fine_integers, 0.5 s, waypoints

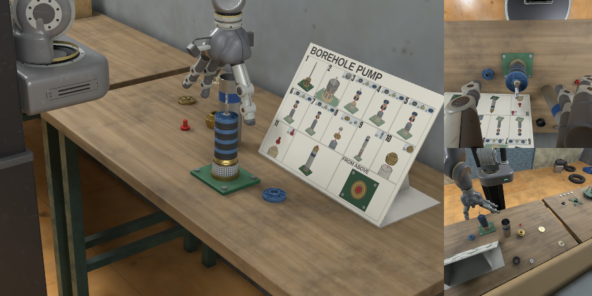R 393 -179 194, 0 0 -100, 6 100 0, 152, tips 0 -89 177, 30 122 160, 0 89 179, -30 123 158. Base. Camera -523 -1358 806, 55 71 -44, 80 -60 2
39266,-17867,19356,936,31391,-3,15230,0,-8852,17734,3034,12180,15959,0,8943,17871,-3035,12346,15818,0,0,0

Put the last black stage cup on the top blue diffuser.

40311,-16923,21031,663,31366,47,13368,0,-7858,17583,3034,12564,15577,0,7587,17795,-3034,12515,15709,-14,0,-3
